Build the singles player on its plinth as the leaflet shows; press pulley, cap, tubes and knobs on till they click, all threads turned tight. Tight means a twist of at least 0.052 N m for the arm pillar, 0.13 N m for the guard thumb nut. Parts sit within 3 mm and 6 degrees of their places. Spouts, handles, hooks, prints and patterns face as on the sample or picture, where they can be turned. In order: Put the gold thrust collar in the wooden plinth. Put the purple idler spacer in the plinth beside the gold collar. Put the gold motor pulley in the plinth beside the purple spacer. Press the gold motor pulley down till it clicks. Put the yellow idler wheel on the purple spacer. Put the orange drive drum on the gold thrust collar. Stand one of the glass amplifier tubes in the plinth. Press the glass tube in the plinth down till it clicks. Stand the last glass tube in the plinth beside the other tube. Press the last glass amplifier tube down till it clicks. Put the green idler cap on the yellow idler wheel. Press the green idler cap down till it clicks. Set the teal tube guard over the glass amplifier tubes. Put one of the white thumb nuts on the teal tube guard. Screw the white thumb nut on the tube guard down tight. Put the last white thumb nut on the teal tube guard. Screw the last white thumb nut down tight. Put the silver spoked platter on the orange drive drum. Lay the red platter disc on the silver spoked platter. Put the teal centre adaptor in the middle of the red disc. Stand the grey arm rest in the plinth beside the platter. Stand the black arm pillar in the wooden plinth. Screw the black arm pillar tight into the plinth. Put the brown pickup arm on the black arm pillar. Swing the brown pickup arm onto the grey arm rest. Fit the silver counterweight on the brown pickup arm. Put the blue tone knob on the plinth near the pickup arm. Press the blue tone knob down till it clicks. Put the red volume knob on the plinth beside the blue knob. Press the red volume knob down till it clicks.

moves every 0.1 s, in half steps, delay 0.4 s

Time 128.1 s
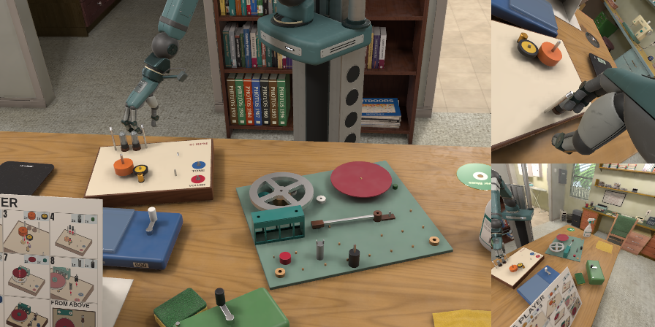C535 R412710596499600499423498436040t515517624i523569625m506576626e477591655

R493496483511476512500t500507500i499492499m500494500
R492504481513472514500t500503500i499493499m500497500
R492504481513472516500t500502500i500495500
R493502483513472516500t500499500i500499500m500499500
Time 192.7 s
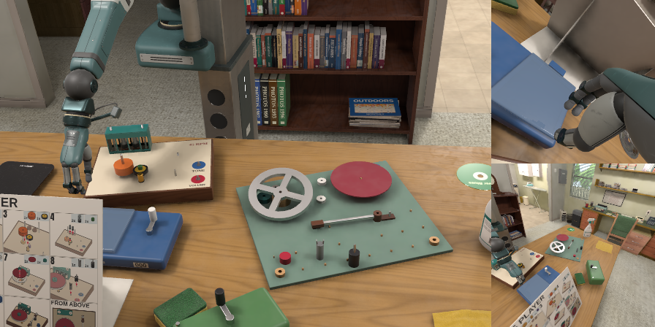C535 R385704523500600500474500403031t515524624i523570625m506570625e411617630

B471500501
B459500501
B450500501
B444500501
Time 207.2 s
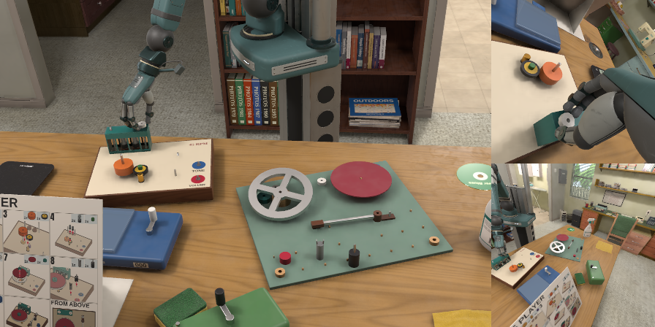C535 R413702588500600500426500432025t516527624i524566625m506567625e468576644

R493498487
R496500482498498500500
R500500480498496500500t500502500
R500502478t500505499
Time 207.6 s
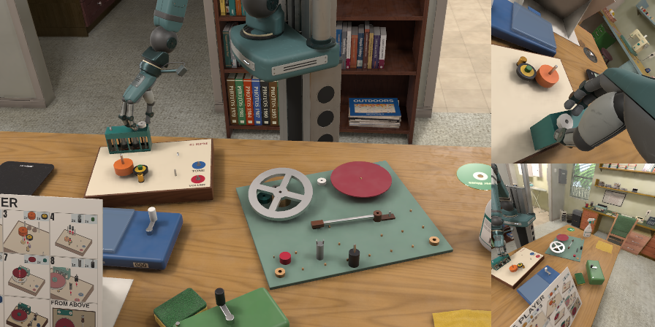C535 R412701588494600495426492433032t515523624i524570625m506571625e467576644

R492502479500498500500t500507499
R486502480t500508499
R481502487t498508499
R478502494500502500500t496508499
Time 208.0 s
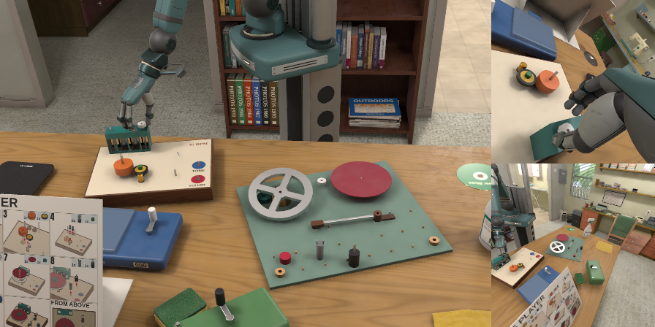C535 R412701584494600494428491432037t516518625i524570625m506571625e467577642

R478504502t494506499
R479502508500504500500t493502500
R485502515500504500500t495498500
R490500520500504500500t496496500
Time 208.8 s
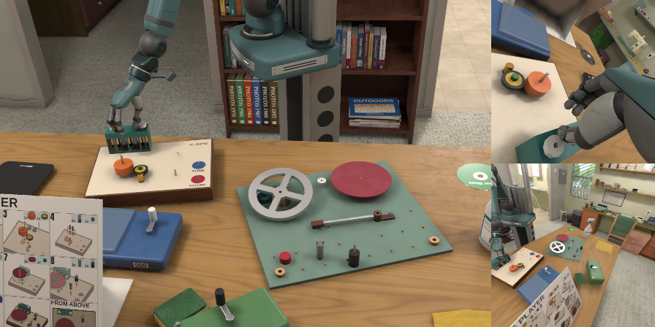C535 R405702583494600494426492434026t513529623i524570625m506571625e464579641

R520500508500498500500t503494501
R520498500t505495501
R521498492500496500500t507497501
R518500486500494500500t506500500
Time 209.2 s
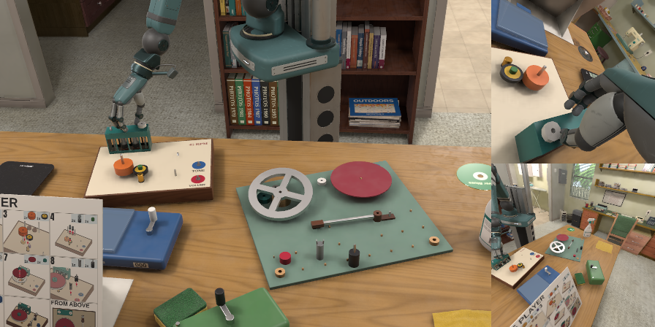C535 R406702587494600494425492435029t511526624i524570625m506571625e465578643

R511500482t506502500
R506500478500496500500t504504500
R498502478t502505500
R490502480t501506499
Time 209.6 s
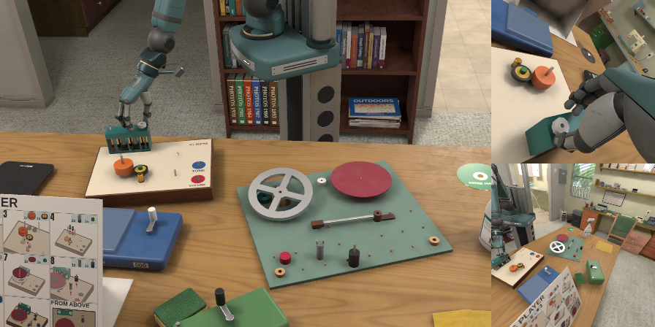C535 R411701587494600494426492433037t513518625i524570625m506571625e467577643

R485502485t499506499
R482502489
R479502498500502500500t496505499
R479502506500504500500t494502500
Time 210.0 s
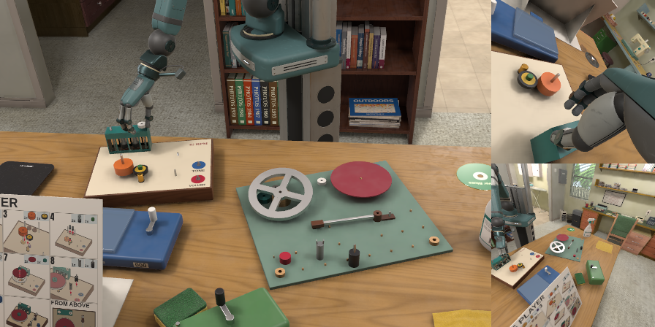C535 R411702582494600494428492431035t519520625i524570625m506571625e466578641

R482502512498504500500t493500500
R487502517500504500500t494498500
R492500522500504500500t495496500
R499500525500504500500t497494501
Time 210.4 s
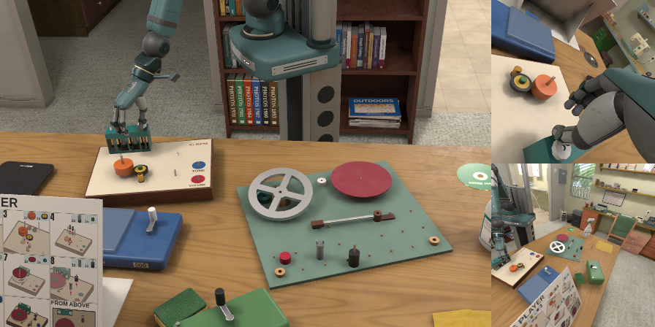C535 R407702581494600494427492432028t520527624i524570625m506571625e465579640

R507498523t498493501
R514498518t500493501
R520500510t501494501
R521498504500498500500t503495501
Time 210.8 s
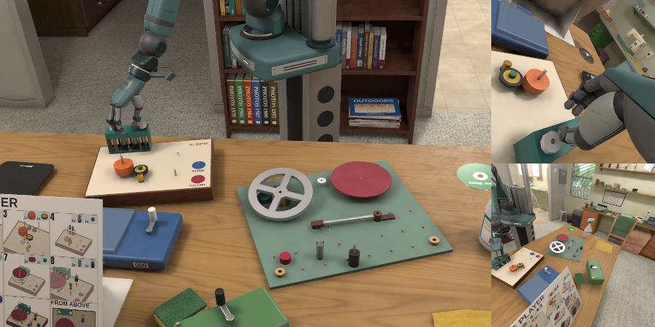C535 R405702585494600494425492435027t513528623i524570625m506571625e464579642

R522498498500496500500t505496501
R519498492500496500500t506499501
R511500494t506501500
Rt505503500
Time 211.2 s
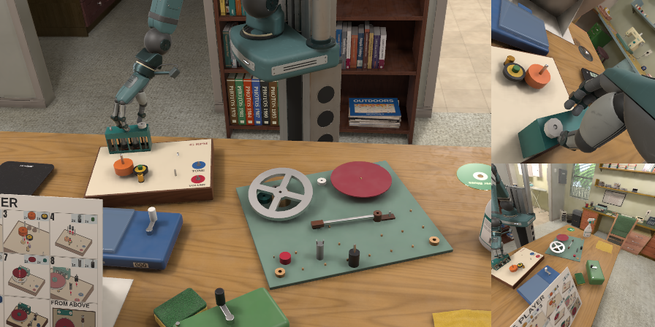C535 R408702588494600494425492435033t509522624i524570625m506571625e465577643

Rt503504500
Rt502505499
R498500500
Rt501506499
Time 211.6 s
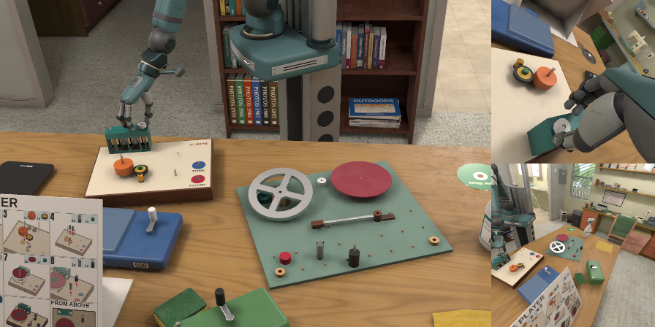C535 R411701587494600494426492433037t515519625i524570625m506571625e467577643

R500500498
R502500491500498500500t500507499
R504500487500496502500
R501500484t500508499
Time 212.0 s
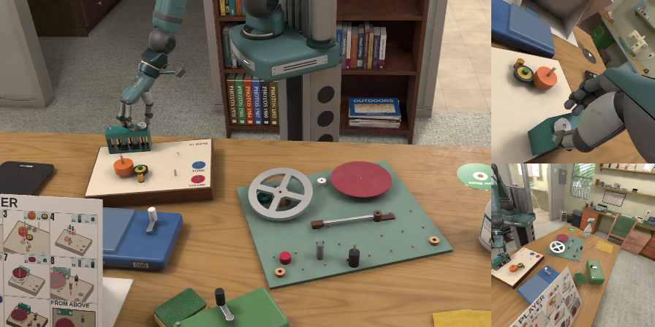C535 R411702587494600494426492433036t517520625i524570625m506571625e467577643

R499500484498498500500
R496500482t499509499
R495500485500498500500t498509499
R494500491t496507499
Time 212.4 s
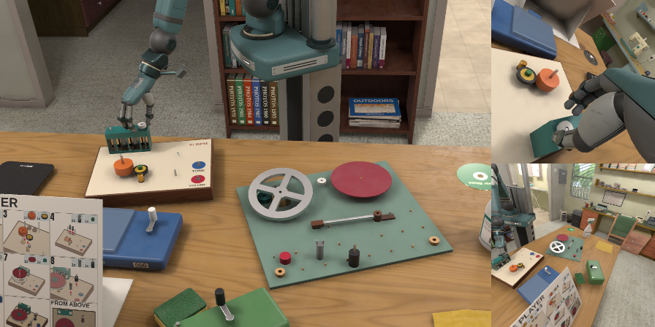C535 R412702585494600494427492432035t517520625i524570625m506571625e467577643

hold
Rt495504499
Rt494503499
Rt494502499
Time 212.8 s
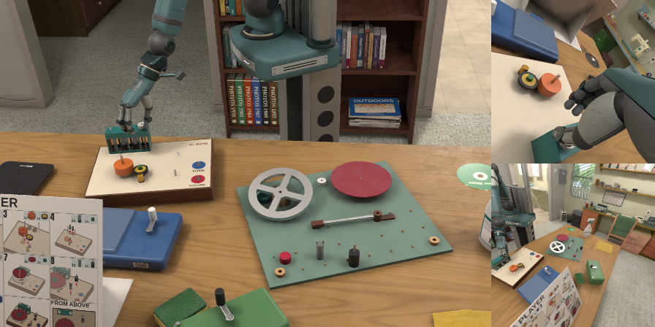C535 R411702582494600494428492431030t518525624i524570625m506571625e467578641

Rt493501499
R498500498t493500499
R493500495t492499499
R486500493
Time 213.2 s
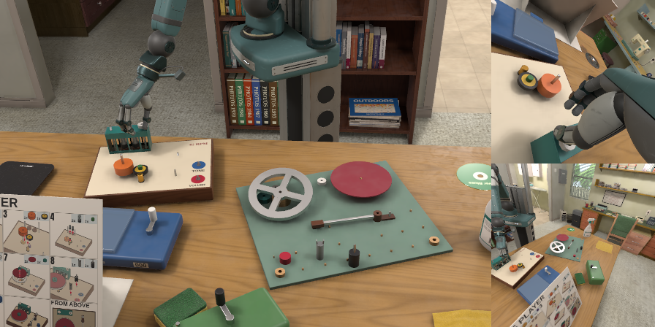C535 R411702582494600494428492431028t518527624i524570625m506571625e466578641

R482500493500500500500t492500499
R483502497500502500500t491501500
R484502501t489501500
R486502503t489499500
R493502504t489497500
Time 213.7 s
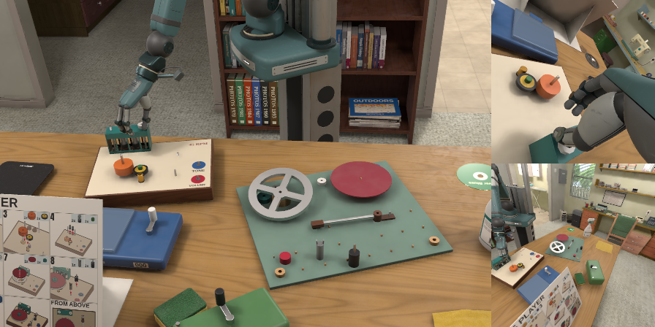C535 R410702581494600494428492431032t518524624i524570625m506571625e466578641

R498502502500500500500t493495500
Rt497494500
Rt500493501
Rt501493501
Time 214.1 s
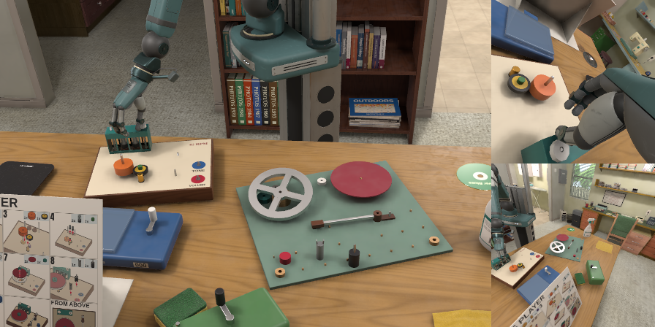C535 R407702581494600494427492432027t514528624i524570625m506571625e464579640

R496500509500502500500t503492501
R491502516500504500500t504491502
R492502520500504500500t503491502
R496502519t501490501
R499502515500502500500
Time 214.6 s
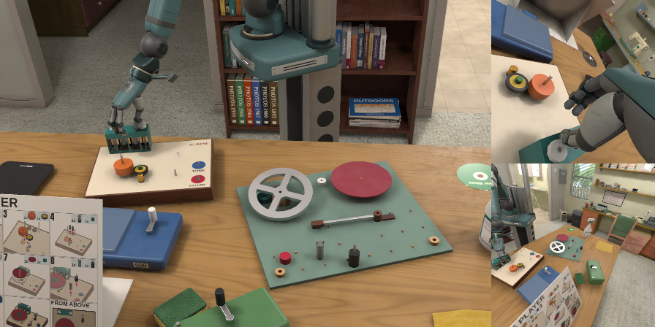C535 R406702581494600494427491432028t509527623i524570625m506571625e464579640

Rt497488501
Rt496486501
hold
R500504502t497486501
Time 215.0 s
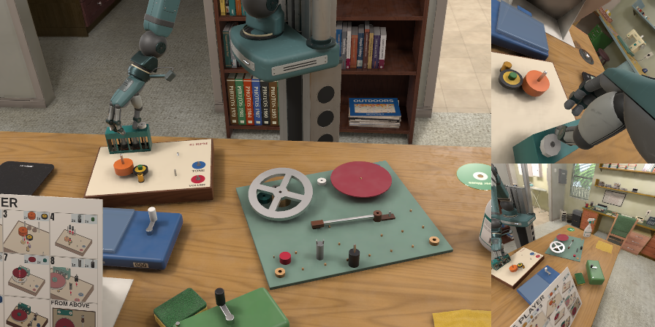C535 R404702584493600494425491434027t518528624i524570625m506571625e464579641

R492502500t500488501
R488502502500502500500
R495502517500504500500t502493501
R506500529500504500500t502497501
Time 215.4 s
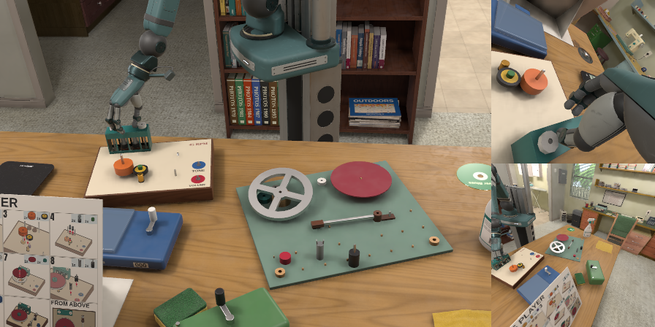C535 R404702584493600494425491435031t513525624i524570625m506571625e464579642

R518500531t502499501
R527500523t501502501
R531500514500498500500t501505500
R533500502500494500500t500507499
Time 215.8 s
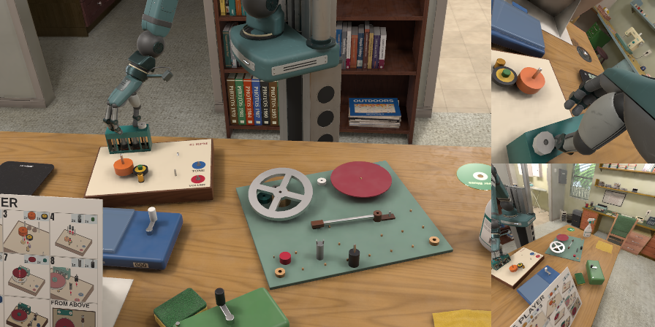C535 R402702585494600494424491436040t513516625i524570625m506571625e463579642

R531502492502492500500t500507499
R524500487506490499500t500506499m500499500
R512500489512488498500t501514497i500495499m500494498
R505500495516484499500t500505499i500499500m500498500
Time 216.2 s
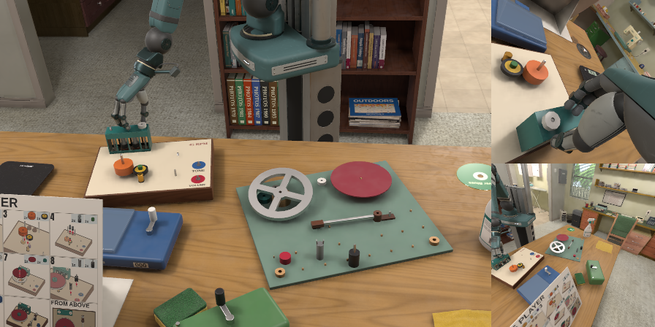C535 R408702590493600494424491436039t515516626i524570625m506571625e466577644

R503502495517478503500t501514496i499493499m500493498
R503500495516476509500t499496501i500501501m500501501
R502500498513474514500t499495502
R502500498509478514500t499493502
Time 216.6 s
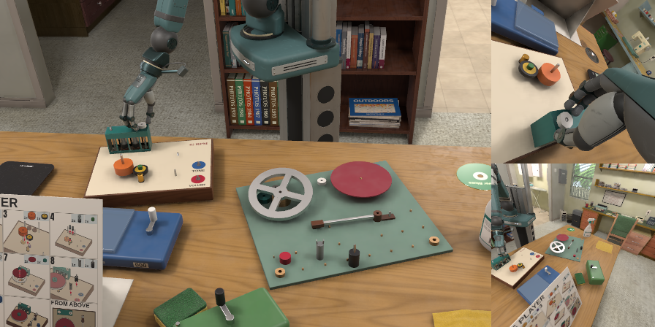C535 R413702589494600498429495430028t515526624i524569625m506569625e468576644

R502500500506484509500
R502500500505490505500t500499500
R502500500503494504500t500501500
hold
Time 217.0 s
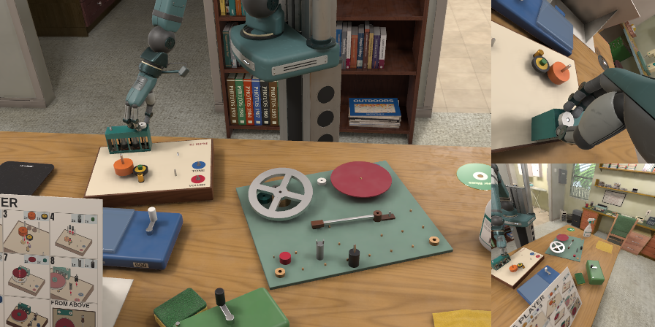C535 R413702588488599509442500418024t515528624i523567625m506567625e468576643

R500500500
Rt500507500i500494500m500495500
hold
Rt500507500i500494500m500495500
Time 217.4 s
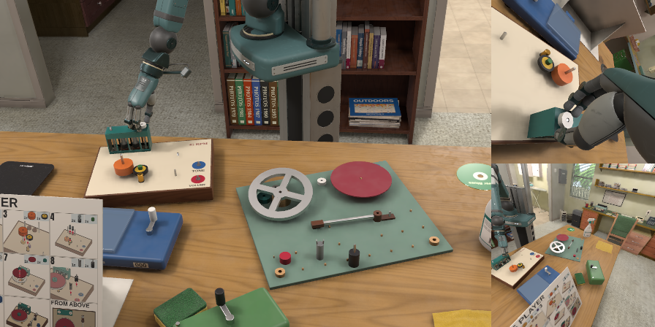C535 R413702588482598511450500414028t515524625i524568626m506568625e468576643

Rt500501499i500493499m500495500
Ri500493499m500495500
Rt501509498i499496499m500498499
Rt502524493i498492497m500494496
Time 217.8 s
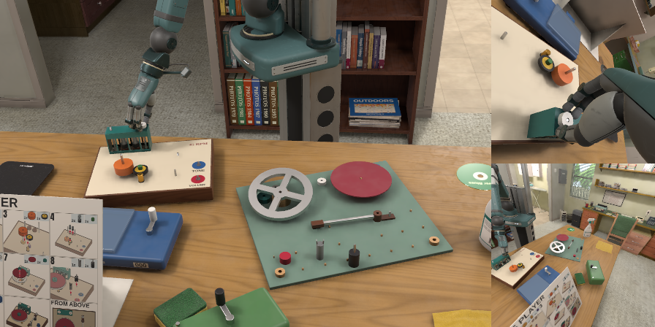C535 R413702588481598511450500414020t515529625i524564626m506563625e468576643

Rt504536486i497486494m499488493
Rt505539482i497482492m499484492
Rt504537483
Ri498484494
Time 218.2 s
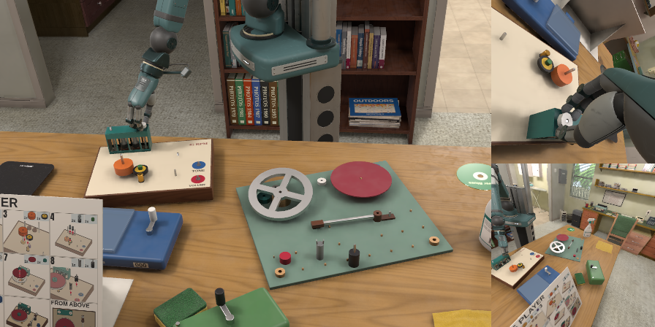C535 R413702588481598510450500414018t515529625i524562626m506561626e468576643

Rt503536483
R498500500500502498500
R498500498497508495500
R496500499494516491500
R496500501492520489500
R496500501491522487500
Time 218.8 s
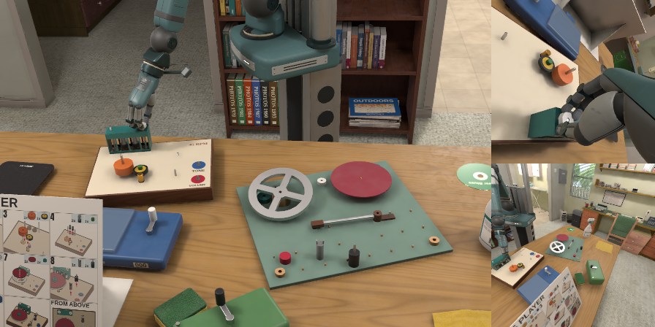C535 R413702589482598511450500414014t516532625i525560625m506561625e468576643

R494500501489524488500
R494500501489524488500t504534484i496486494
R494500501489522488500t505534484
R495500503488524490500t506536483i497485494m500483491
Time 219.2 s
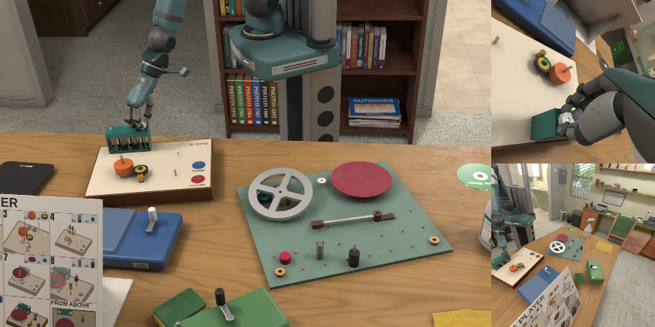C535 R413702588488599508441500419014t515532625i525560625m506562625e468576643

R496500503488524490500t507536483m500483492
R496500503488524490500
R496500503488524490500
R496500503486522491500
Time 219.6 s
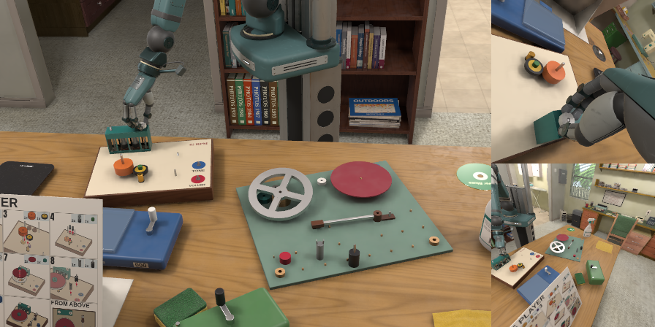C535 R413702588498600502429500430014t513532624i524560625m506562625e467576643

R496500503486522491500
R496500503486522493500t510536483
R496500503489518494500
R498500502491512496500t512535483i495486494m497481491
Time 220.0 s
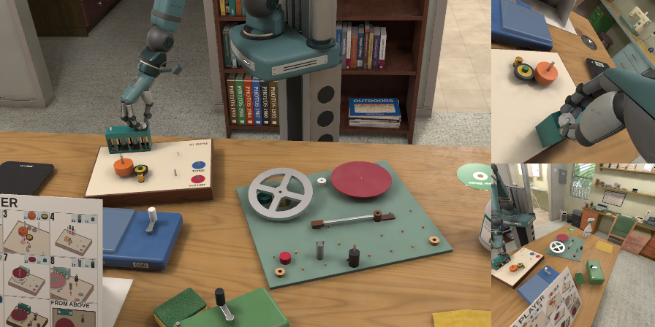C535 R413702589506599491416500445013t511533624i526558625m508563625e467576644

hold
hold
Rt511531487i496487495m500485494
R496500501t504513496i499494498m501494498
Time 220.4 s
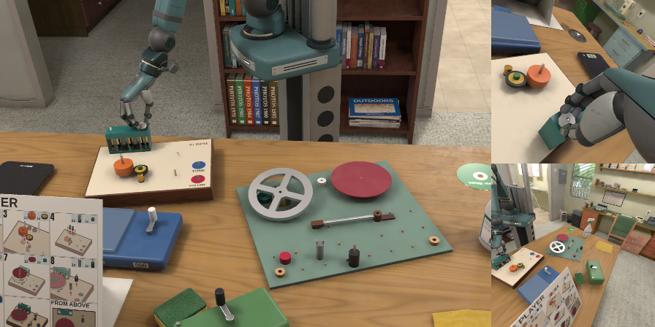C535 R413702589509598482410500456012t510533624i526558625m508563625e467576644

Rt499499500i501500500m501501500
Rt499498500i501502500m500503500
Rt499497499i500505499m500505500
Rt502493500i500508500m500509501
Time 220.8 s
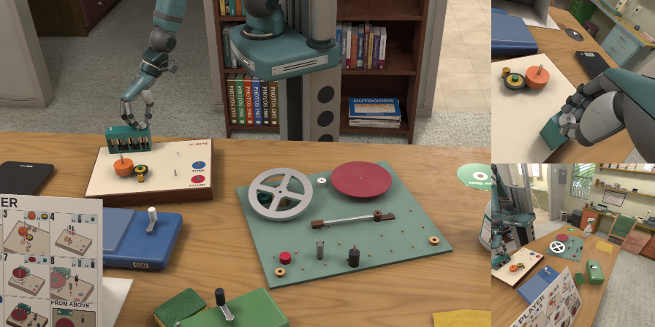C535 R413702589509598480409500458013t512533624i524560625m505561624e467576644

Rt503494500i499508500m500506501
R502500500t504496500i499505500m500501500
Rt502500500i499501500m500499501
R500500500502496502500
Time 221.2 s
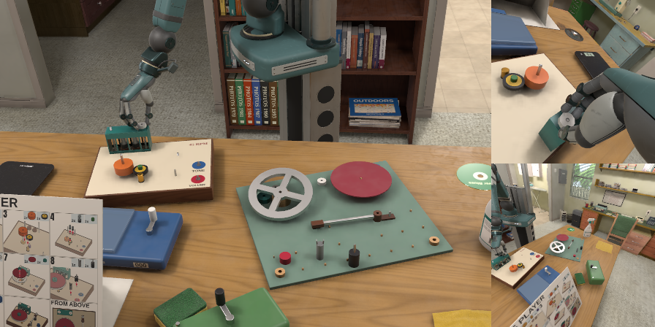C535 R413702589509597480409500459019t511529624i525562625m506565624e466576644

R500500498507490503500m501499501
R502500498511482506500
R501500496516476509500
R501500496516472511500
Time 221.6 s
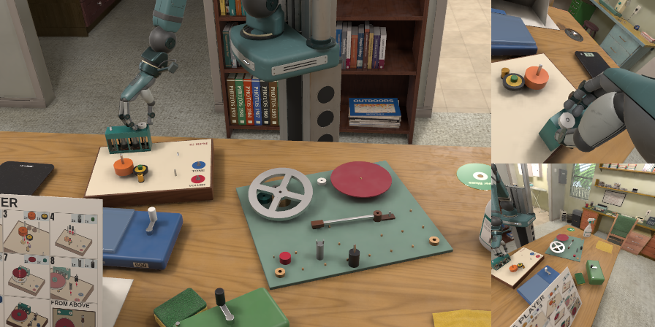C535 R413702589509597480409500459030t515524624i524569625m506569625e467576644

R501500496516472511500
R502500498516472511500
R502500498515472513500
R504500497513472514500
